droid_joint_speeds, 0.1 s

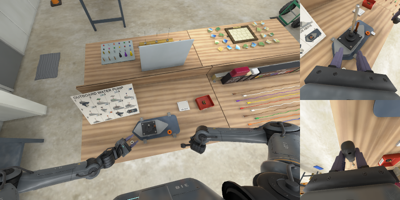R joints 28 59 -95 115 -60 -67 -136, 154 -346 109, 5 -36 -93, 99 15 0, 33. L joints 44 54 -124 116 25 -17 -142, 256 94 169, 37 -67 -64, -87 -49 0, 42. Torso joints 659. Base. Head -12 69. Camera 215 -11 966, 36 -7 -93, -20 -98 0

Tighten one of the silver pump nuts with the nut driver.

[0.42, 0.79, -0.06, 0.72, 0.62, 0.90, -1.37, 1.00, 0.00, 0.00, 0.00, 0.00, 0.00, 0.00, 0.00, 0.56, 0.000, 0.000, 0.000, 0.00, 0.00, 0.00]
